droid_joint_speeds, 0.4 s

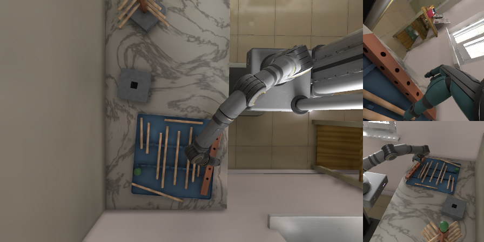R joints -27 62 32 60 13 69 -128, 353 436 102, 8 26 -96, -95 31 1, 61, tips 13 -11 103, 13 89 104, 5 37 62. Torso joints 570. Base. Camera 516 213 1106, -3 3 -100, -100 -2 3

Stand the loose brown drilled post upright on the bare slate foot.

[-0.06, 0.07, 0.03, -0.06, -0.03, 0.01, -0.08, 0.24, 0.000, 0.000, 0.000, 0.000, 0.000, 0.000, 0.000, 0.000, 0.000, 0.000, 0.000, 0.000, 0.000]
